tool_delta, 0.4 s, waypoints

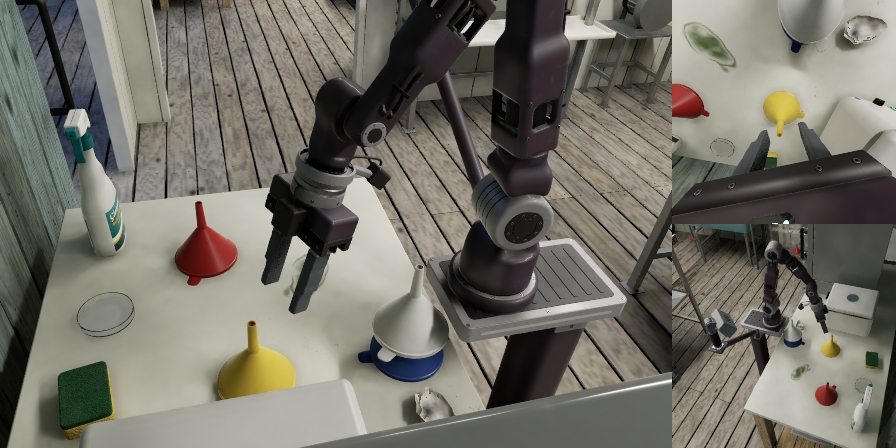R -52 511 522, -27 96 -12, 65 9 -76, 50. Camera 692, 2 61 79, 100 -3 0

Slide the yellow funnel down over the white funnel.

R480491524508485549500
